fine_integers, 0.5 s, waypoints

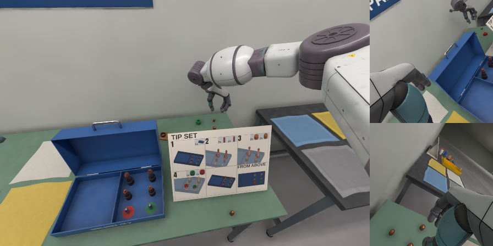R 825 -319 166, -4 -4 -100, -18 -98 5, 34, tips 21 31 153, 30 85 155, 5 85 155. L 487 496 357, 1 1 -100, -90 44 -1, 119, tips 22 14 152, 30 -130 154, 6 -130 154. Base. Head -10 42. Camera 199 -15 649, 73 -13 -67, -17 -98 0
82476,-31869,16646,30803,-2883,-489,3413,2140,3055,15295,2962,8545,15454,531,8470,15475,48737,49604,35671,-16502,26541,-13,11900,2153,1365,15190,2991,-12962,15359,582,-13012,15448,0,0,0,-1740,7319

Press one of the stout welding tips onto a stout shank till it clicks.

82409,-31932,10617,30738,-2881,-458,3403,2154,3053,15338,2939,8475,15453,533,8476,15471,48712,49609,35693,-16503,26545,-26,11900,2153,1366,15190,2991,-12962,15359,582,-13012,15448,3,-3,0,-1733,7318
